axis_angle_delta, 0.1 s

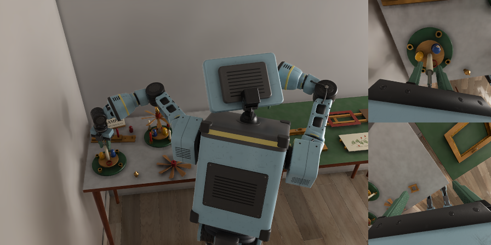R 449 0 316, 0 0 -100, 0 -100 0, 110. L 102 737 135, -1 1 -100, 0 -100 -1, 34. Base. Camera -1053 -118 1462, 72 25 -65, 31 -95 -3

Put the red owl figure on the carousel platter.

right position: 0.0 0.0 0.0
left position: 0.2 0.0 0.0; rotation: -0.61 -0.31 -0.73 0.3
base: 0.0 0.0 0.0
